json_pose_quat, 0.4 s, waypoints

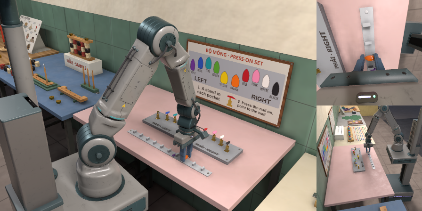R 436 -26 845, 1 0 -100, -99 -13 0, 29. Base. Camera -279 -731 1581, 56 69 -45, 78 -63 1
{"arm": {"position": [0.436, -0.026, 0.845], "rotation": [0.001, -0.752, 0.659, -0.002], "gripper": 0.029}, "base": [0.000, 0.000, 0.000]}

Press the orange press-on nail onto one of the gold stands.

{"arm": {"position": [0.436, -0.026, 0.841], "rotation": [0.000, -0.749, 0.662, 0.001], "gripper": 0.026}, "base": [0.000, 0.000, -0.001]}
